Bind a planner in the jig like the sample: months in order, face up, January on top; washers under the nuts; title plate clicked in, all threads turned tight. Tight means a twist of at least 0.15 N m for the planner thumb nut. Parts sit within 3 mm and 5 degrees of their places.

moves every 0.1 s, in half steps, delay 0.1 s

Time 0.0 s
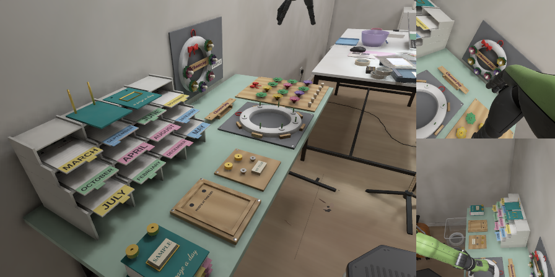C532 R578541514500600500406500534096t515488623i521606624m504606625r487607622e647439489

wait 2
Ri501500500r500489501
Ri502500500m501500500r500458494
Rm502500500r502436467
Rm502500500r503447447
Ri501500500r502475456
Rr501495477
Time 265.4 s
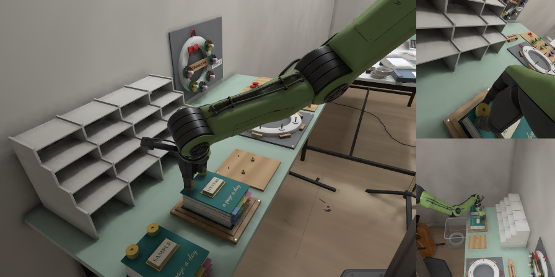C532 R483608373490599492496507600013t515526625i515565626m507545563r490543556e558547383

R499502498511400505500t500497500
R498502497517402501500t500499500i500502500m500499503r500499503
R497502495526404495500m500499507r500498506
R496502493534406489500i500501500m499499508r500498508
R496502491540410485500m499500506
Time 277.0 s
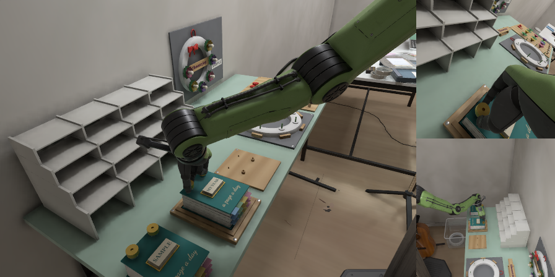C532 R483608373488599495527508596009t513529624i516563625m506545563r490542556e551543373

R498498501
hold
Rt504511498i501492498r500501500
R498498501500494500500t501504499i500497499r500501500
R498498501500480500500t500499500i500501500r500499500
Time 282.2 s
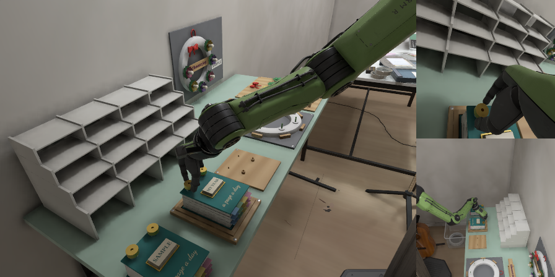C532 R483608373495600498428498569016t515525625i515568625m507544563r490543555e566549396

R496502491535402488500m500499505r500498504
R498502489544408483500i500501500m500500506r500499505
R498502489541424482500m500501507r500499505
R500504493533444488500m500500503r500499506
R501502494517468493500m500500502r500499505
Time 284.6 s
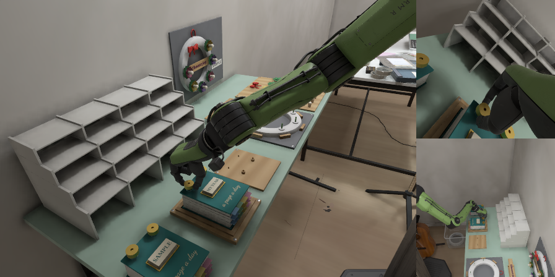C532 R483608373495600500420496560009t514529624i516564625m506543568r490540560e567549398

R502498503476594504500t503512497m500500497r500501497
R503498501484596498500
R503498501489598498500m500500497
R504498499493596497500m500501498r500501499
R503498498497580499500
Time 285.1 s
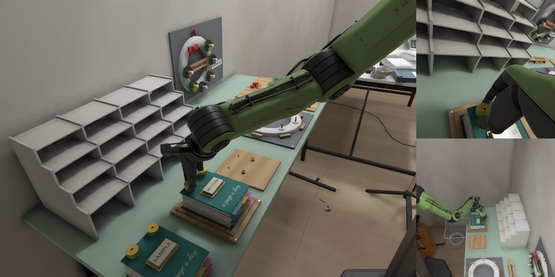C532 R483608373490599492490507599009t514529624i516563624m506543564r490541557e556546380

R502498499500560500500
R500498500500534500500
hold
hold
R500498500500492500500t502510497i501493498m500501499r500501500
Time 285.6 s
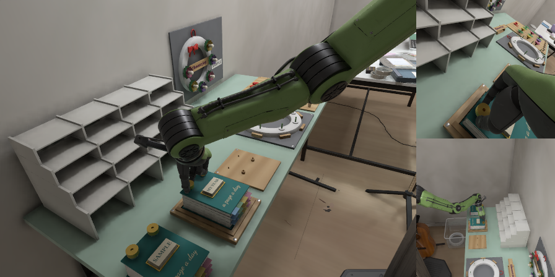C532 R483608373488599495528508596010t515529624i516563624m506544563r490542556e551542373

R500498500500480500500t501503499i500498499m500501500
R501498502500446500500t500499500i500501500m500499500r500499500
R500498500503412501500t499498500i500502500m500499501r500499500
R498498501507396503500t499498500i500502500
R497500499512394504500
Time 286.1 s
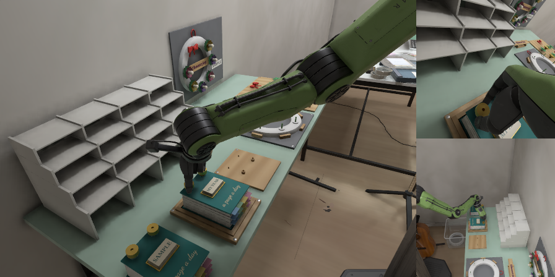C532 R483608373491599492479506597013t515527624i516565625m506544563r490542556e561548387

R498502497519396499500i501500500
R496502493526398495500i500499500
R496502491535402488500t500499500i500501500m500499504r500499504
R498502489542410484500i499502501m500500506r500499505
R499502491539426483500m500500506r500499505
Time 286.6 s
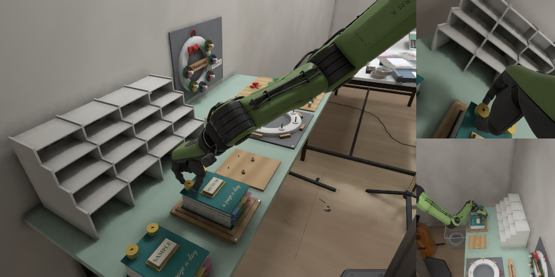C532 R483608373498599511407494537014t515526624i516566624m506543566r490541558e568548400

R500504493534442487500m500500502r500499505
R501504494519468492500i500501500m500500502r500499504
R502502499506490498500m500500502r500500504
R500500500
Rm500500502
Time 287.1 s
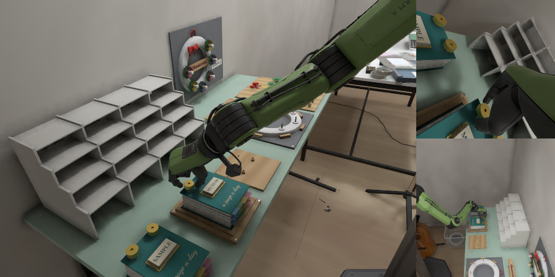C532 R483608372499595531400498501016t515525624i515569625m506543571r490540565e568549399

Rt500504500i499496500m500500503
Ri500495500
Rt500504500i500495500
Rt500499500i500495500
Ri500495500
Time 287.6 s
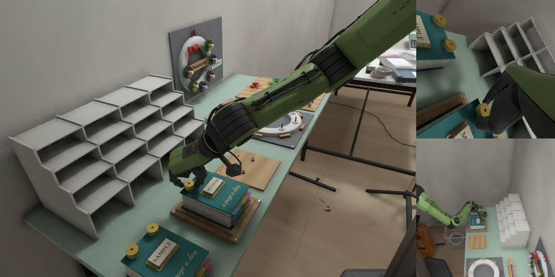C532 R483608372498595531400498502012t515526624i515564626m507543574r490541566e568549399

Rt501505499i501496499
Rt501510498i501492497m500500497r500500498
Ri501492497r500500497
R502498499498504501500t501510498i501491497m500500497
R501498502488520503500m500500497r500500497
R501498504477540508500i502490497m500500497r500500497
R500496507466562513500t501510498m500500497
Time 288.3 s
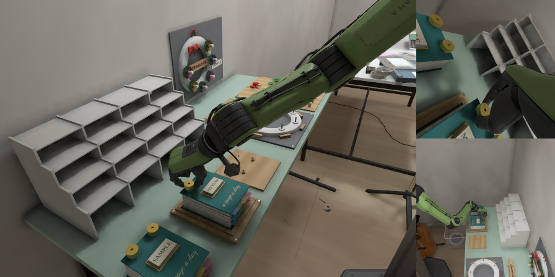C532 R483608372500598522402496518010t514529624i515563625m507544569r490541561e568549399

R503496508459576518500t502506499i501494499m500500497r500500497
R503498508462586516500m500500497
R504498507468592509500r500501498
R504498502476594504500m500501499
R503500501484596498500
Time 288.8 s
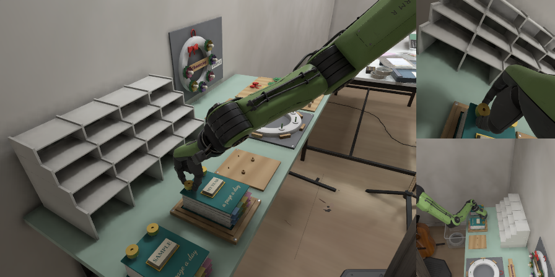C532 R483608373492599493447502585010t514529624i516564626m507544566r490541558e564549393

R503498501489598498500
R503498498492594498500t502508498i501492498
R502500499497580499500t502509498i501491497m500500499r499501499
R502500499499562498500t502510497i501489497m500500498
R500498500500534500500t502509498i500491498r500501498
